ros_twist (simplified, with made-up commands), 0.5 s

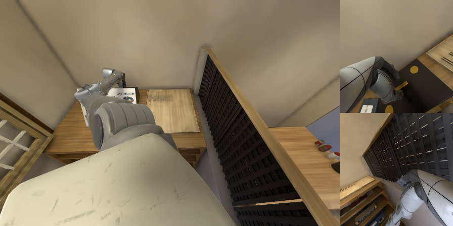R 137 -164 125, 0 85 -52, 99 8 14, 104, tips 9 -10 133, 25 112 135, 6 113 135, -11 113 131. L 74 1007 152, 0 2 -100, -38 -92 -2, 31, tips 15 -27 134, 26 -74 135, 7 -74 136, -11 -43 71. Base. Head 64 48. Camera 83 75 763, 29 60 -75, 90 -43 0

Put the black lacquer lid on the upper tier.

right_twist: {linear: {x: -0.001, y: 0.000, z: 0.000}, angular: {x: 0.00, y: 0.00, z: 0.00}}
right_gripper: {position: 0.104}
right_thumb: {thumb_x: 0.000, thumb_y: 0.000, thumb_z: 0.000}
right_index: {index_x: 0.000, index_y: 0.000, index_z: 0.000}
right_middle: {middle_x: 0.000, middle_y: 0.000, middle_z: 0.000}
right_ring: {ring_x: 0.000, ring_y: 0.000, ring_z: 0.000}
left_twist: {linear: {x: 0.122, y: -0.055, z: 0.151}, angular: {x: 0.00, y: 0.00, z: 0.00}}
left_gripper: {position: 0.034}
left_thumb: {thumb_x: 0.000, thumb_y: 0.000, thumb_z: 0.000}
left_index: {index_x: 0.000, index_y: 0.000, index_z: 0.000}
left_middle: {middle_x: 0.000, middle_y: 0.000, middle_z: 0.000}
left_ring: {ring_x: 0.000, ring_y: 0.000, ring_z: 0.000}
cmd_vel: {linear: {x: 0.000, y: 0.000}, angular: {z: 0.000}}
head: {pan: 0.00, tilt: 0.00}
